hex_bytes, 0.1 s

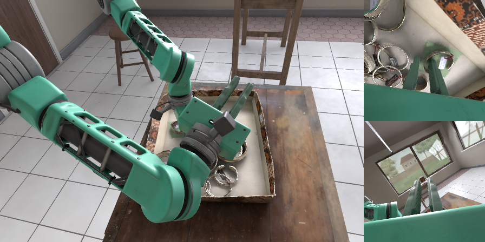R 88 294 399, 59 -27 76, 81 28 -52, 16. L -46 590 553, 0 100 0, -29 0 96, 22. Camera 592, -7 69 72, 100 10 0

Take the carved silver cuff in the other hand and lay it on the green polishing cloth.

800800800800800800D898007FE7CA800800800C9D
